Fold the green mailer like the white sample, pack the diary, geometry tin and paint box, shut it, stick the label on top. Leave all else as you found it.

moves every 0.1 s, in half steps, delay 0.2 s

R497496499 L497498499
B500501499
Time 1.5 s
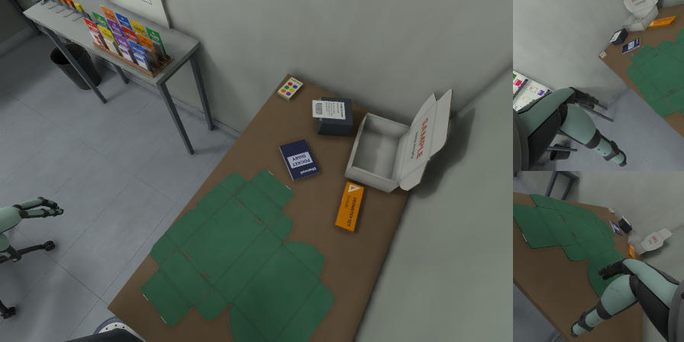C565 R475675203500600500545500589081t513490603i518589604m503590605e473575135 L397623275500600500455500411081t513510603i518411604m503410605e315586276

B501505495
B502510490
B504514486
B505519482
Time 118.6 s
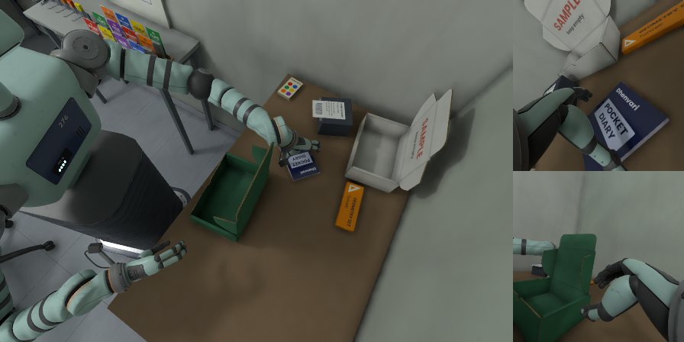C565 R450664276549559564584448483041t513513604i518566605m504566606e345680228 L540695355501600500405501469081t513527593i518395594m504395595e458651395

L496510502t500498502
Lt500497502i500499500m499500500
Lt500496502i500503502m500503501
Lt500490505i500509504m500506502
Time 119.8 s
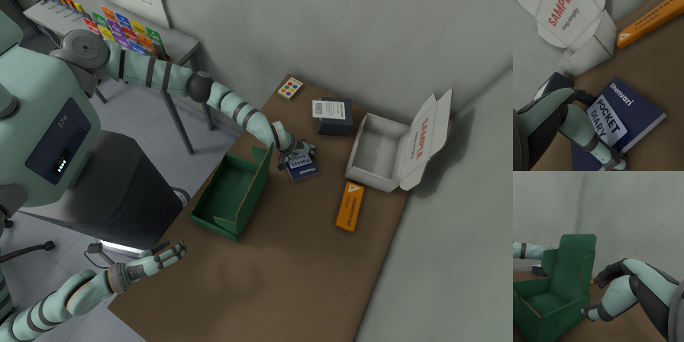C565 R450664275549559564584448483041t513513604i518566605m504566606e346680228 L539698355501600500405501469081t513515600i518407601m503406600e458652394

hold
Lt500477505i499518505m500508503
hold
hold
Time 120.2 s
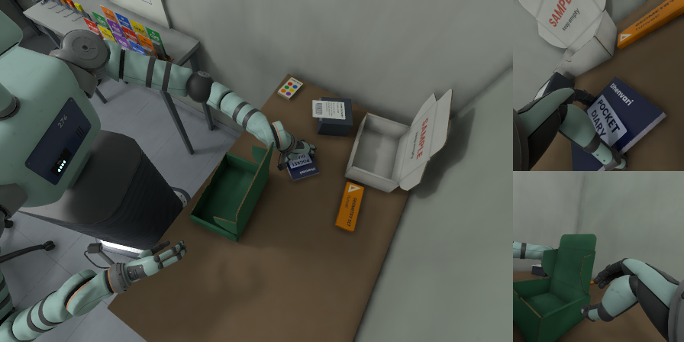C565 R450664275549559564584448483041t513513604i518566605m504566606e346680228 L539698355501600500405501469081t513514601i518407601m503406602e458652394

hold
L488464507500504500500
L474428515501508502500
L447428528498518501500i500520505e490496575
L420448541498528501500e473508604
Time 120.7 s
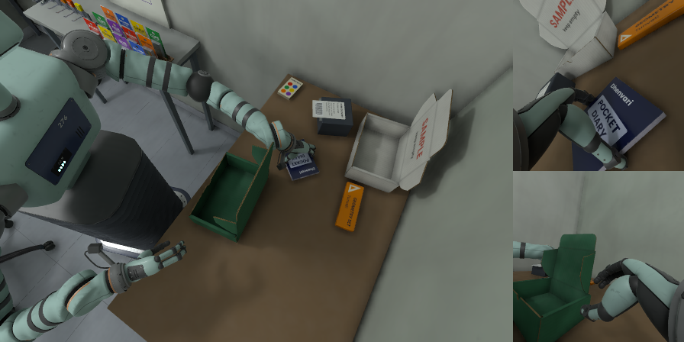C565 R450664275549559564584448483041t513513604i518566605m504566606e346680228 L538693355502600501404502471081t513514601i517406602m503407603e457651399

L407462547501532502500e464508608
L405468547501532502500
L407468547501532502500
L409468546501532502500
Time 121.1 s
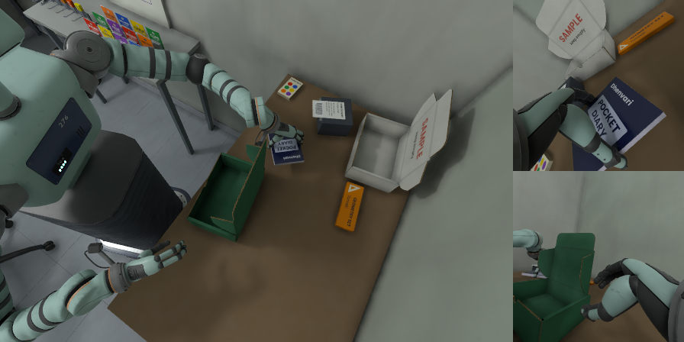C565 R450664276549559564584448483041t513513604i518566605m504566606e346680228 L521683364502600500400502491081t513514601i518406602m503406603e450653423

L409468546499532503500
L406468540499534503500
L408470518501532502500
L412474491501530502500i499521504m500507501
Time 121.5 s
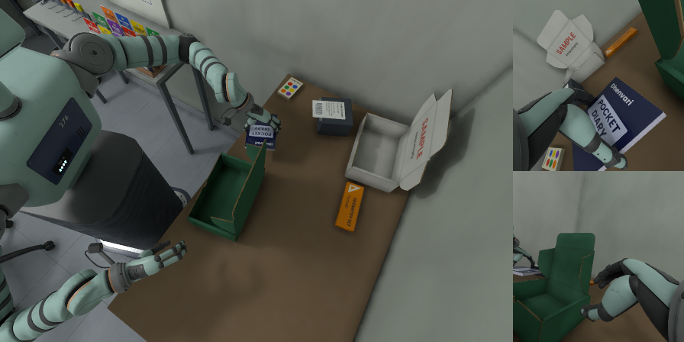C565 R450664276549559564584448483041t513513604i518566605m504566606e346680228 L501676374502600499401502515081t513514601i518406602m503406603e438648443

L427482454501520502500
L440490423501510502500
L451494407501508502500
L458496403501508502500
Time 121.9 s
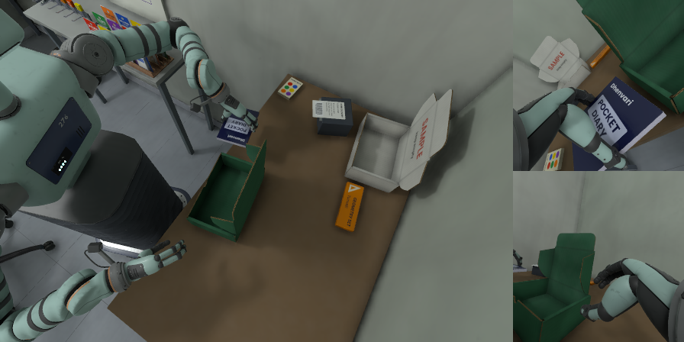C565 R450664276549559564584448483041t513513604i518566605m504566606e346680228 L484672369502600500405502532081t513514601i518407601m504406603e438646443

L460496402498506501500e553524413
L464496402498506501500e548522407
L478496399t501478504i499522505e546516401
L495498398500506500500
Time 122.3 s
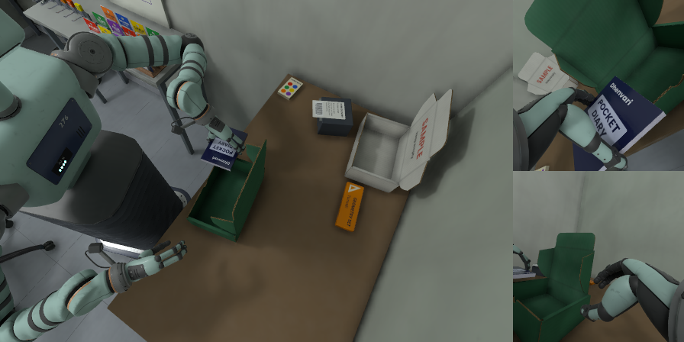C565 R450664276549559564584448483041t513513604i518566605m504566606e346680228 L475672347502600500407502537081t513514601i518407601m504406602e450650425

L510502399
L518502406498504501500
L511500443
hold
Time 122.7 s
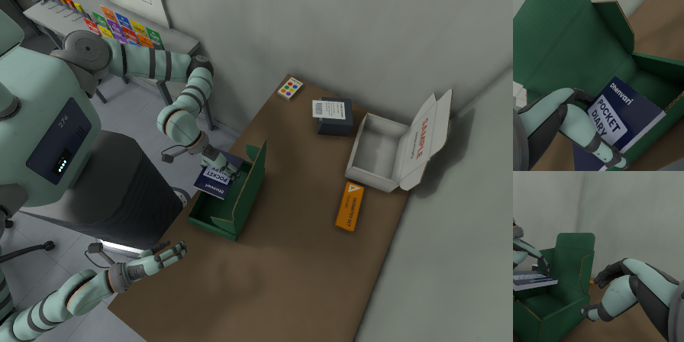C565 R450664276549559564584448483041t513513604i518566605m504566606e346680228 L475673324501600500408501540081t514514602i518406601m504406602e457651403

hold
hold
hold
Lt499479503i499523505m500506501
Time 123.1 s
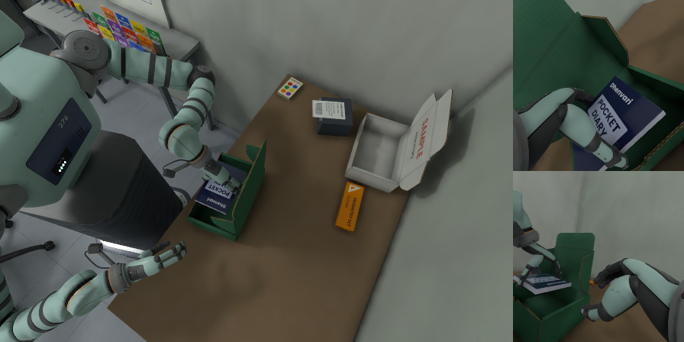C565 R450664276549559564584448483041t513513604i518566605m504566606e346680228 L476673320501600500409501541081t514514602i518406601m504406602e457652401

L500496500
L501496502
hold
hold
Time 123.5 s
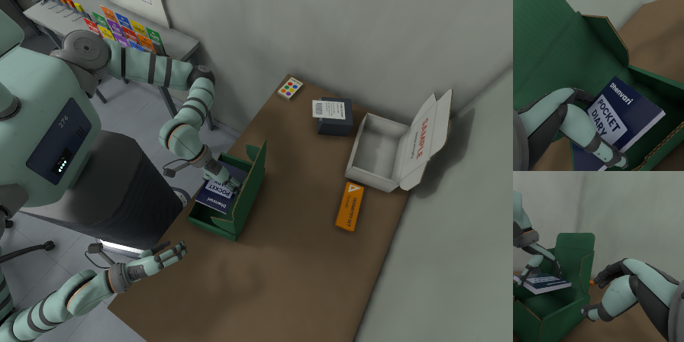C565 R450664275549559564584448483041t513513604i518566605m504566606e346680228 L477673320501600499409501541081t514513602i518406601m504406602e457652401

hold
L506512493500496500500t498481503m501508501
L512528487500492500500
L507548491499494498500
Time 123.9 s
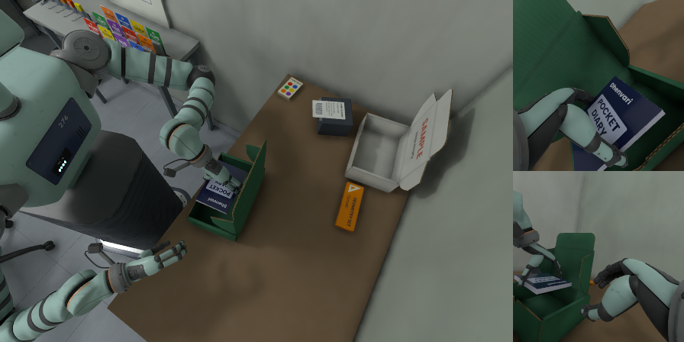C565 R450664276549559564584448483041t513513604i518566605m504566606e346680228 L477675319501600499408501540081t514512602i518405601m504405602e457652400

L501564497
L497568503t498481503i499526505m500507501
L497564503500500500500
L496548502
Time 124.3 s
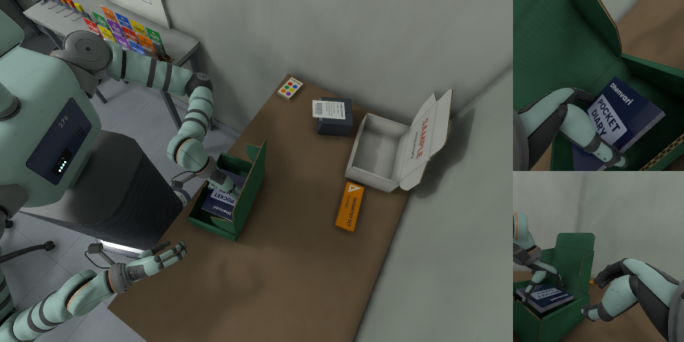C565 R450664275549559564584448483041t513513604i518566605m504566606e346680228 L479688318501600499407501537081t513513602i518406601m504406602e453660400

L498528501
L499512503
hold
hold
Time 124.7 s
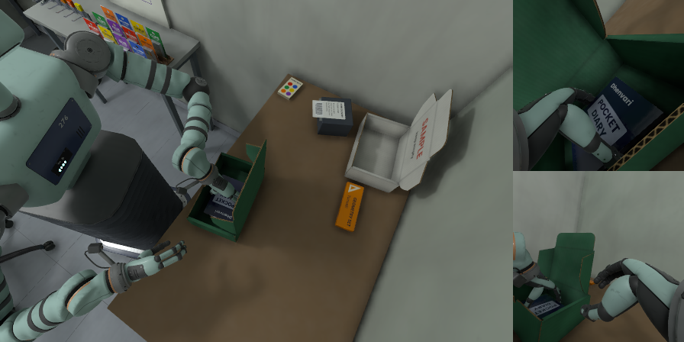C565 R450664275549559564584448483041t513513604i518566605m504566606e346680228 L479696318501600500407501537081t512513602i518406601m504406602e451663401

hold
L498496501t500490502i499512504m500503501
Lt501500500i500500501m500500501
Lt500501499i500499499m500499499
Lt500502499i500500499m500499499
Lt499502499i500500499m500498498
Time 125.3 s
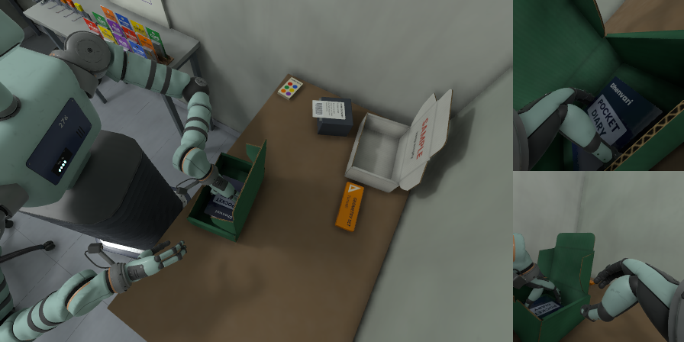C565 R450664276549559564584448483041t513513604i518566605m504566606e346680228 L479696318501600500407501537081t513513602i518403600m504404602e451663401

Lt499503499i500498499m500497498
Lt500507496i500496497m500496497
Lt500505497i500497498m500497499
hold
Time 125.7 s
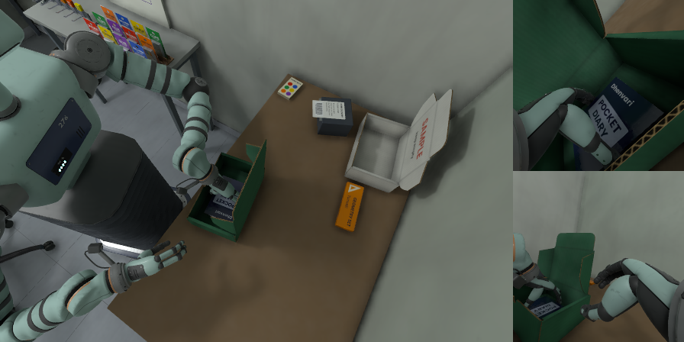C565 R450664276549559564584448483041t513513604i518566605m504566606e346680228 L479696318501600500407501537081t512517600i518402599m504402600e451663401

Lt500501499
hold
hold
L499482503
L499454503
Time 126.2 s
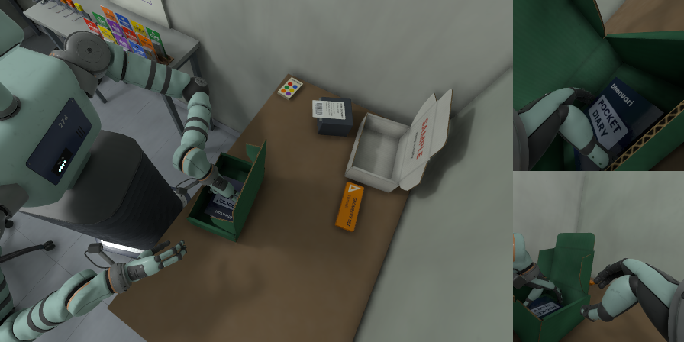C565 R450664276549559564584448483041t513513604i518566605m504566606e346680228 L479696318501600500407501537081t512521597i518400597m504399599e451663401

L498428501
L496408502
L478410509
L448424521
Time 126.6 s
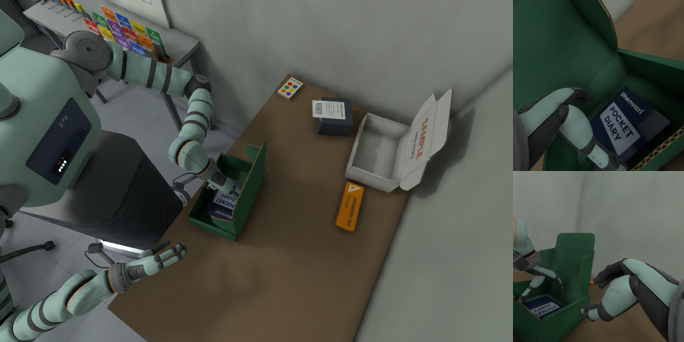C565 R450664276549559564584448483041t513513604i518566605m504566606e346680228 L478682318501600499407501537081t512521597i518400597m504399599e454658399

L446450522
L473478513
L493494503
L498498501
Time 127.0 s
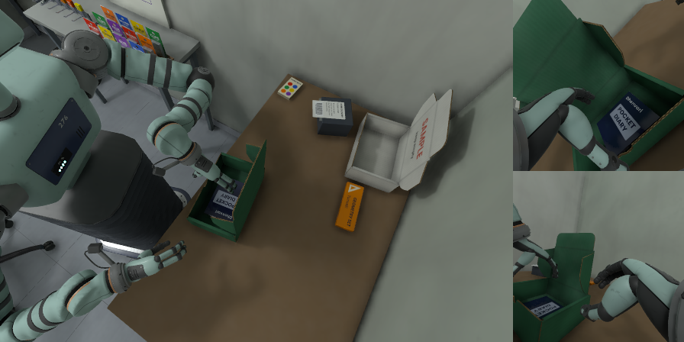C565 R450664276549559564584448483041t513513604i518566605m504566606e346680228 L470671321502600499407502537081t512521597i518400597m504399599e457653400

hold
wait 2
L496496502
L496496502
hold
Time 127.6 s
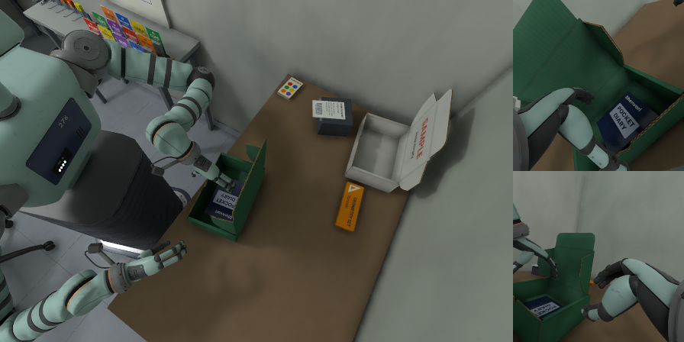C565 R450664276549559564584448483041t513513604i518566605m504566606e346680228 L470671321501600500407501537081t512521597i518400597m504399599e457652400

hold
L490498549494492502500t500495503i499505504m500506504
L485498597488486503500t500489506i499511507m500511506
L497496614486484503500t501494503i500504502m500503501
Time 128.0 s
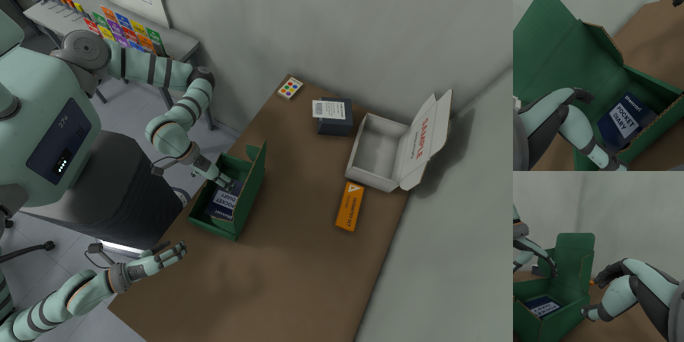C565 R450664275549558564584448483041t513513604i518566605m504566606e346680228 L469671325501600498406501535081t512521598i518400598m504400600e456652405

L512496614486482503500t501502499i500504502m500502501
L522498612486482503500t500499501i500504502m499503502
L531498608486482503500t500497501i500504501m500501500
L543498599484480504500t500488503i500512504m500508502e428492588
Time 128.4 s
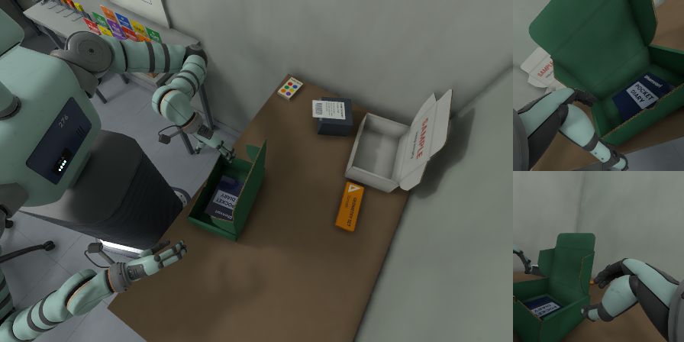C565 R450664276549559564584448483041t513513604i518566605m504566606e346680228 L471671349499599486403502522081t513516601i518407603m504406603e445652431

L557498587484480504500t500496502i500502501m500502501e439496562
L579498550490486502500t500493502i500503501m500502501e479502517
L598498512t500502500i500494498e522510474
L603498482500496500500e547514446
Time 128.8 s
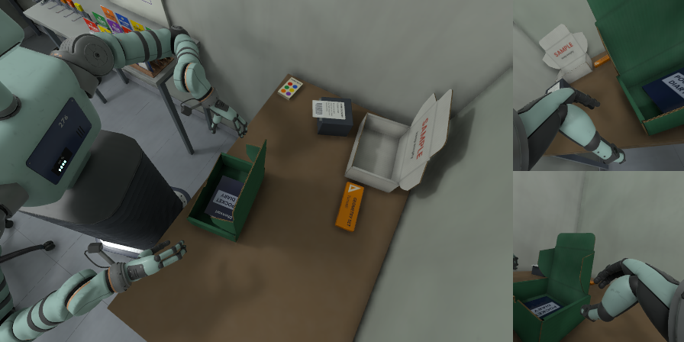C565 R450664276549559564584448483041t513513604i518566605m504566606e346680228 L484671367498597476400501510081t513508604i518415606m504411605e433651445

L602498463
L601496457499498498500m500499500
L599496457t500501500
L600494459
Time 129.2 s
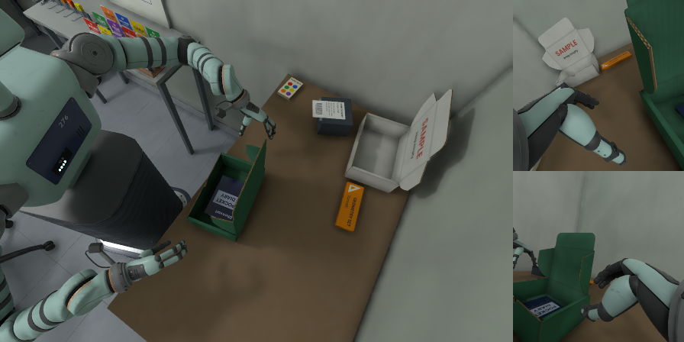C565 R450664276549559564584448483041t513513604i518566605m504566606e346680228 L508671361498597475400500508081t513510603i517413605m504411605e444653432

L602490463499498498500
L602482476
L601472489498496496500
L600460500497496497500
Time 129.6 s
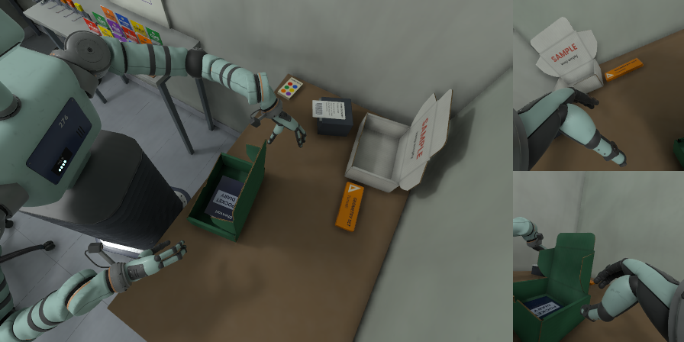C565 R450664276549559564584448483041t513513604i518566605m504566606e346680228 L531670354497597474400499507081t513511603i517413605m504410605e455649415

L592458508497496499500
L554470506
hold
hold
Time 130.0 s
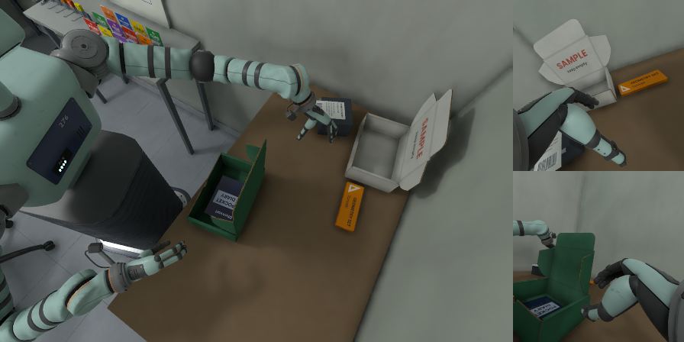C565 R450664276549559564584448483041t513513604i518566605m504566606e345680228 L549663356498596472400499504081t513510603i517413605m504410605e462638401

hold
hold
hold
hold
L497496497
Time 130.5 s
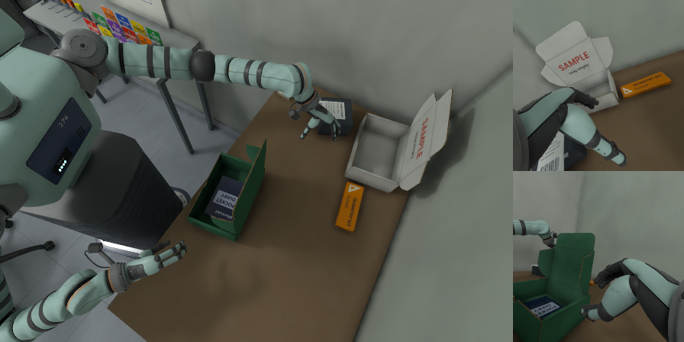C565 R450664276549559564584448483041t513513604i518566605m504566606e345680228 L549663355499596472400500504081t513510603i517413605m504410605e462638401

hold
hold
hold
B502503496
B507511484
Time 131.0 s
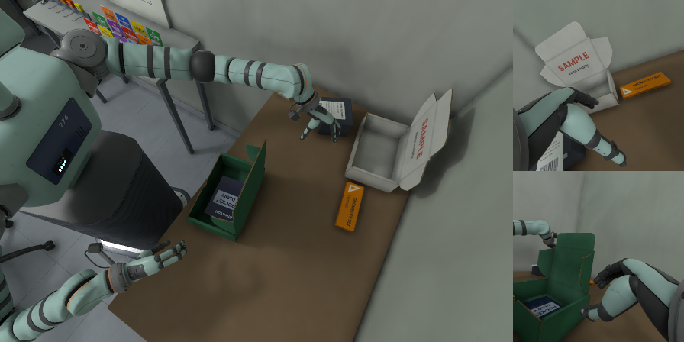C565 R450664276549559564584448483041t513513604i518566605m504566606e345680228 L549663355499596472400500504081t513510603i517413605m504410605e462638401

B515523467
B522533452
B527540442
B530543437
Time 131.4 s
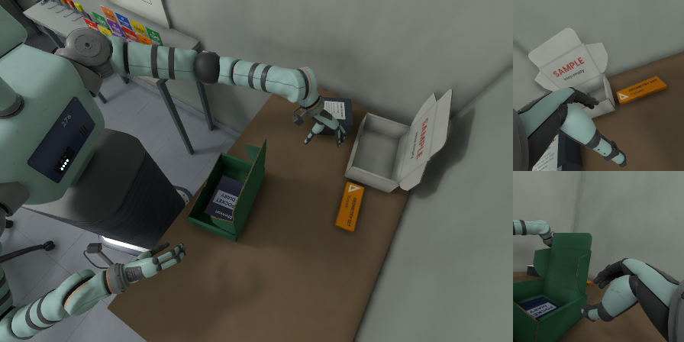C565 R451664274554558561582448477041t513513604i518566605m504566606e344680237 L555662346497596473401500511081t513510603i517413605m504410605e475638398

B530543437
B527539442
B522531453
B515522468
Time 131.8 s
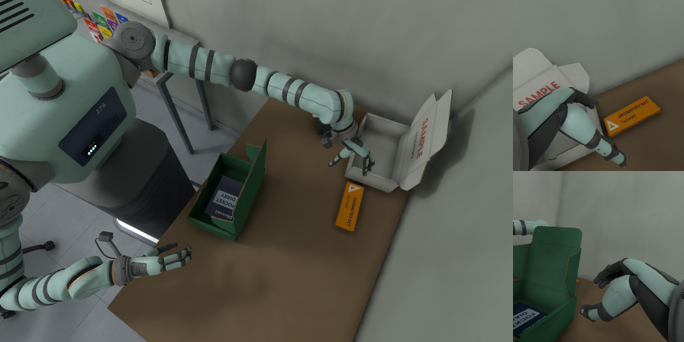C565 R455664273564559549577448462041t513513604i518566605m504566606e341680255 L572663323491596474405500530081t513510603i517413605m504410605e501638389

B507510485
hold
hold
hold
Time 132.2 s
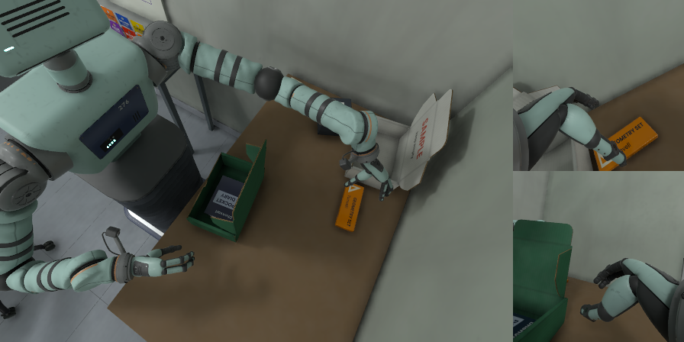C565 R457664271568559544573448456041t513513604i518566605m504566606e341680261 L577664312489596474407499537081t513510603i517413605m504410605e509638385

hold
hold
hold
hold
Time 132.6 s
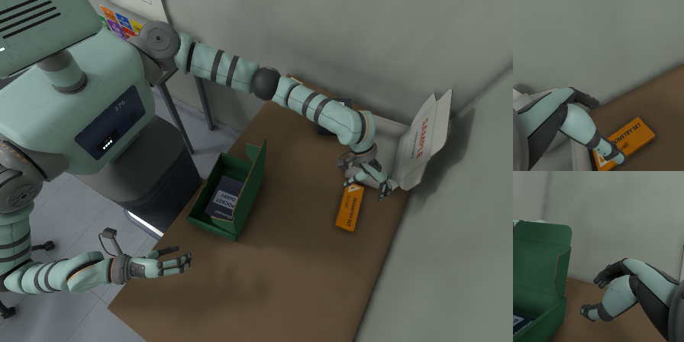C565 R456664271568559544573448456041t513513604i518566605m504566606e341680261 L576663312490596475407500537081t513510603i517413605m504410605e509638385

hold
hold
L504536505
L509574507
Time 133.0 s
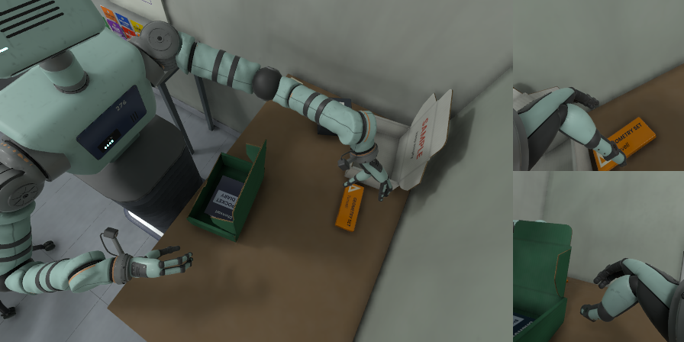C565 R456664271568559544573448456041t513513604i518566605m504566606e341680261 L576663312490596474407500537081t513510603i517413605m504410605e509638385

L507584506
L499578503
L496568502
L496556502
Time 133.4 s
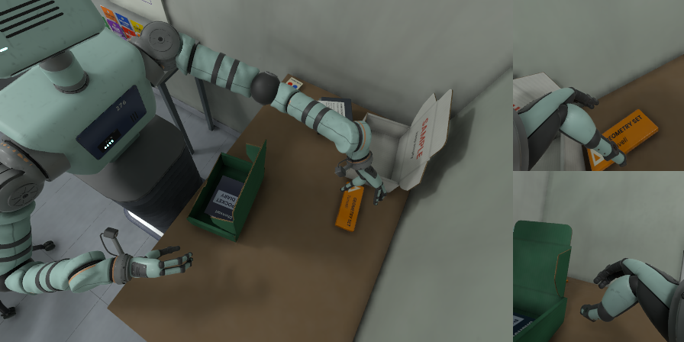C565 R456664271568559544573448456041t513513604i518566605m504566606e341680261 L578679313489596475407499537081t513510603i517413605m504410605e507644384

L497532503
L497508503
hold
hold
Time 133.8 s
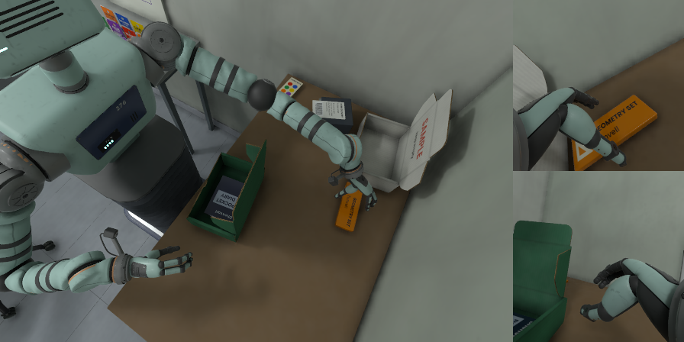C565 R456664271568559544573448456041t513513604i518566605m504566606e341680261 L577689313489596474407500537081t513511603i517413605m504410605e505647383

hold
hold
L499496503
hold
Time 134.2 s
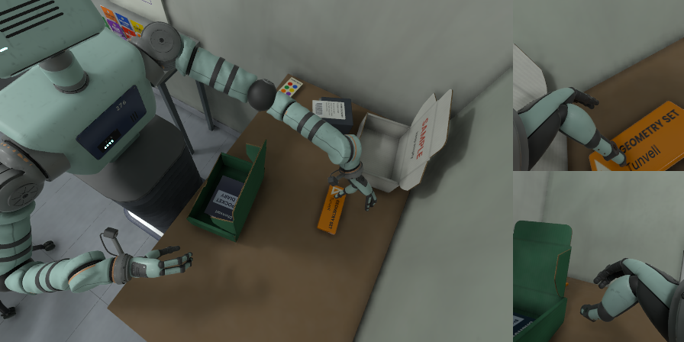C565 R456664271568559544573448456041t513513604i518566605m504566606e341680261 L577689313490596475407500537081t513511603i517413605m504410605e505648383

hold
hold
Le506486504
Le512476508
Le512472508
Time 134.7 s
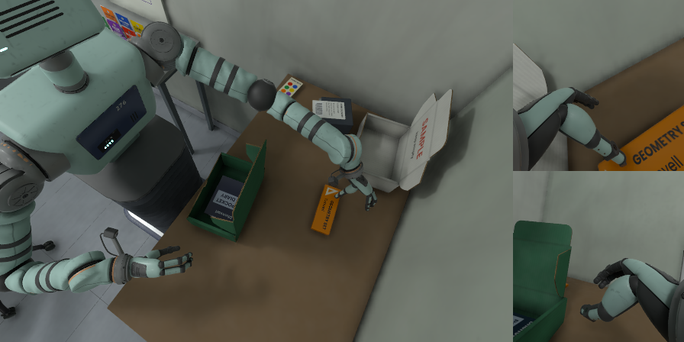C565 R456664271568559544573448456041t513513604i518566605m504566606e341680261 L577689313489596475407500537081t513511603i517413605m504410605e506646384

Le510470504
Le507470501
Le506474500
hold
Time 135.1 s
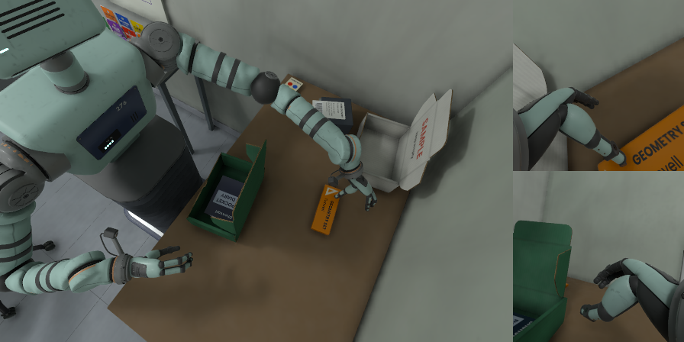C565 R456664271568559544573448456041t513513604i518566605m504566606e341680261 L578689313490596475407500537081t513511603i517413605m504410605e509640386

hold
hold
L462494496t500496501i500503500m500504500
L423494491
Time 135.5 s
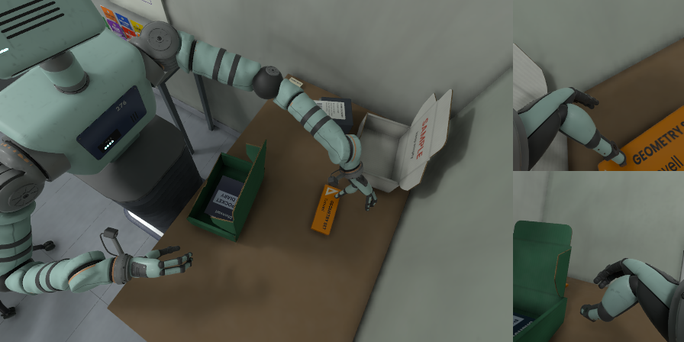C565 R456664271568559544573448456041t513513604i518566605m504566606e341680261 L578689313490596474407500537081t513511603i517413605m504410605e509638386

L410494491m500504500
L418498490500502500500t500496501i500501500m500504500
L449512493t500499500i500497499m500501500
L481526497
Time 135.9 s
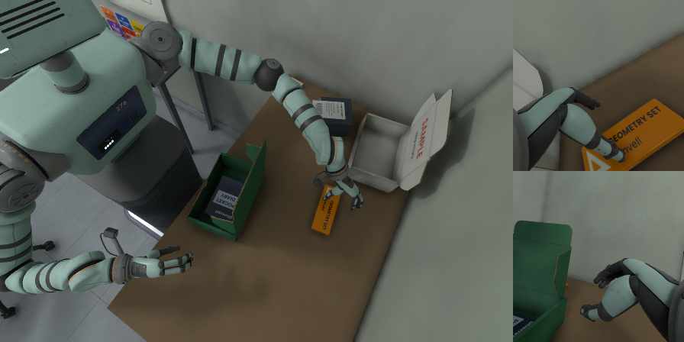C565 R456664271568559544573448456041t513513604i518566605m504566606e341680261 L563688311490596474407501537077t513507604i517419607m504414605e510639397

L496530500
L499528503
L499516503
hold
